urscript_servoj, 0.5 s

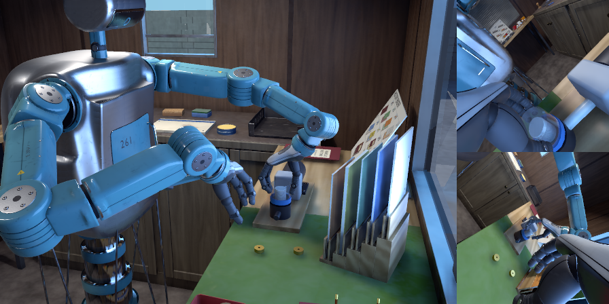R joints 56 56 -46 113 -86 60 129, 470 -170 185, 34 15 -93, 0 99 16, 50, tips 15 14 124, 21 79 125, 4 79 125. L joints 92 8 -107 43 120 -107 -149, 495 144 99, 0 -1 -100, 100 -5 0, 47, tips 16 -16 124, 21 -78 125, 4 -76 125. Torso joints 338. Base. Camera 692 -979 602, -28 90 -33, 96 29 -2
servoj([0.9837, 0.9839, -0.8112, 1.9777, -1.5054, 1.0426, 2.2441]) # right
rq_move(122) # right
set_thumb([0.015, 0.014, 0.124]) # right
set_index([0.021, 0.079, 0.125]) # right
set_middle([0.004, 0.079, 0.125]) # right
servoj([1.6100, 0.1353, -1.8717, 0.7468, 2.0950, -1.8665, -2.5942]) # left
rq_move(131) # left
set_thumb([0.016, -0.016, 0.124]) # left
set_index([0.021, -0.078, 0.125]) # left
set_middle([0.004, -0.076, 0.125]) # left
set_torso([0.338])
set_base([0.000, 0.000, 0.0000])

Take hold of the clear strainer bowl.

servoj([0.9838, 0.9843, -0.8103, 1.9781, -1.5041, 1.0423, 2.2438]) # right
rq_move(121) # right
set_index([0.021, 0.080, 0.125]) # right
servoj([1.6341, 0.0837, -1.9254, 0.8077, 1.9599, -1.9115, -2.8683]) # left
rq_move(114) # left
set_thumb([0.015, -0.012, 0.124]) # left
set_index([0.021, -0.081, 0.126]) # left
set_middle([0.003, -0.080, 0.125]) # left
